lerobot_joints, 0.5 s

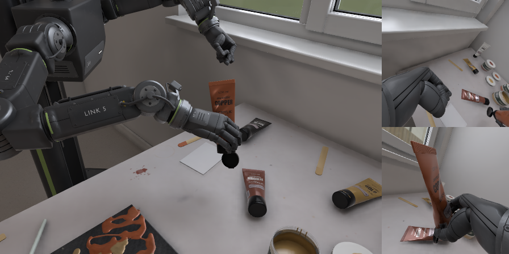R joints 7 76 -6 113 41 -42 68, 557 -406 159, 48 24 -84, 84 -40 37, 34, tips 12 15 105, 18 61 105, 3 63 105, -11 61 102, -23 59 91. L joints 104 13 -95 88 76 -52 134, 567 -145 251, 2 -83 -56, -83 -32 45, 0, tips 18 -37 68, 15 -39 104, 5 -36 63, -9 -34 55, -19 -33 50. Torso joints 603. Camera 496 -939 536, -3 84 -54, 100 4 1
{"right_j1.pos": 6.8, "right_j2.pos": 76.0, "right_j3.pos": -5.6, "right_j4.pos": 112.6, "right_j5.pos": 40.8, "right_j6.pos": -42.2, "right_j7.pos": 68.0, "right_grip.pos": 42, "right_thumb_x.pos": 12.5, "right_thumb_y.pos": 15.4, "right_thumb_z.pos": 104.5, "right_index_x.pos": 17.8, "right_index_y.pos": 61.3, "right_index_z.pos": 105.0, "right_middle_x.pos": 3.3, "right_middle_y.pos": 63.1, "right_middle_z.pos": 105.3, "right_ring_x.pos": -10.6, "right_ring_y.pos": 60.6, "right_ring_z.pos": 102.4, "right_little_x.pos": -22.7, "right_little_y.pos": 59.0, "right_little_z.pos": 91.5, "left_j1.pos": 104.0, "left_j2.pos": 12.7, "left_j3.pos": -95.2, "left_j4.pos": 87.9, "left_j5.pos": 75.6, "left_j6.pos": -52.3, "left_j7.pos": 134.3, "left_grip.pos": 0, "left_thumb_x.pos": 17.7, "left_thumb_y.pos": -36.8, "left_thumb_z.pos": 67.6, "left_index_x.pos": 14.6, "left_index_y.pos": -38.9, "left_index_z.pos": 104.2, "left_middle_x.pos": 4.7, "left_middle_y.pos": -36.2, "left_middle_z.pos": 63.0, "left_ring_x.pos": -8.6, "left_ring_y.pos": -33.7, "left_ring_z.pos": 55.3, "left_little_x.pos": -18.6, "left_little_y.pos": -32.7, "left_little_z.pos": 50.3, "t1.pos": 602.9}

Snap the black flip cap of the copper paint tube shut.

{"right_j1.pos": 1.2, "right_j2.pos": 61.9, "right_j3.pos": 9.3, "right_j4.pos": 121.9, "right_j5.pos": 42.9, "right_j6.pos": -49.6, "right_j7.pos": 98.1, "right_grip.pos": 24, "right_thumb_x.pos": 12.6, "right_thumb_y.pos": 42.6, "right_thumb_z.pos": 96.5, "right_index_x.pos": 16.8, "right_index_y.pos": 47.7, "right_index_z.pos": 102.4, "right_middle_x.pos": 3.2, "right_middle_y.pos": 53.9, "right_middle_z.pos": 103.1, "right_ring_x.pos": -10.5, "right_ring_y.pos": 55.9, "right_ring_z.pos": 101.5, "right_little_x.pos": -22.7, "right_little_y.pos": 58.9, "right_little_z.pos": 91.5, "left_j1.pos": 91.2, "left_j2.pos": 5.7, "left_j3.pos": -93.7, "left_j4.pos": 75.6, "left_j5.pos": 67.5, "left_j6.pos": -31.2, "left_j7.pos": 132.2, "left_grip.pos": 0, "left_thumb_x.pos": 17.7, "left_thumb_y.pos": -37.2, "left_thumb_z.pos": 67.7, "left_index_x.pos": 14.8, "left_index_y.pos": -38.3, "left_index_z.pos": 104.1, "left_middle_x.pos": 4.8, "left_middle_y.pos": -35.9, "left_middle_z.pos": 63.1, "left_ring_x.pos": -8.5, "left_ring_y.pos": -33.7, "left_ring_z.pos": 55.3, "left_little_x.pos": -18.2, "left_little_y.pos": -33.0, "left_little_z.pos": 50.6, "t1.pos": 602.2}
